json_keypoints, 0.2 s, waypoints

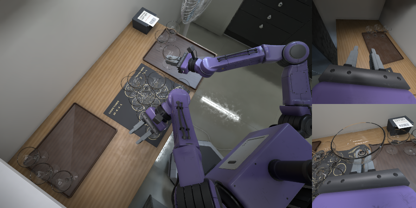R 667 -79 150, 84 35 -42, 38 -92 0, 10. L 445 296 248, 3 90 -43, 100 -4 -1, 36. Base. Camera 353 324 910, 21 -24 -95, -63 -77 6
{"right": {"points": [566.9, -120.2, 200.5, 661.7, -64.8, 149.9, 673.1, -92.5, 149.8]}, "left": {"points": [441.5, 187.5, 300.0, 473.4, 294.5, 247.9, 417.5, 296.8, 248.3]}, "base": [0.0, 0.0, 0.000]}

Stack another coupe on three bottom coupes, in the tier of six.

{"right": {"points": [519.7, -113.2, 220.4, 611.4, -53.7, 169.9, 620.7, -71.4, 169.8]}, "left": {"points": [489.3, 290.5, 269.2, 505.4, 401.5, 218.2, 449.8, 395.4, 218.0]}}
